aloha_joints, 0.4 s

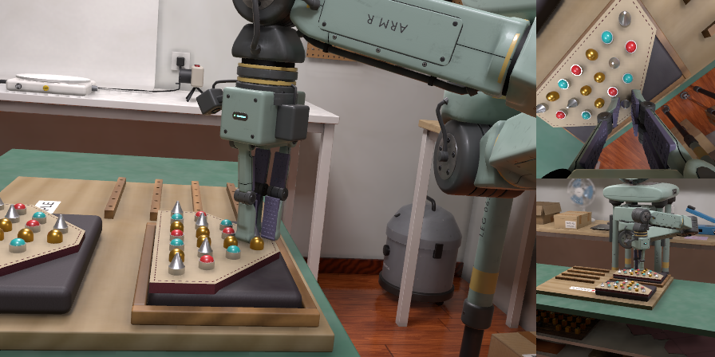R joints -88 104 69 118 67 101 7, 577 169 70, 0 0 -100, -67 -74 0, 18. Torso joints 552. Camera 671 789 258, -16 -96 -21, -99 15 9
[-1.532, 1.818, 1.198, 2.059, 1.172, 1.770, 0.124, 0.15, 0.552]

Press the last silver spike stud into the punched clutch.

[-1.501, 1.882, 1.127, 1.990, 1.095, 1.821, 0.117, 0.48, 0.553]
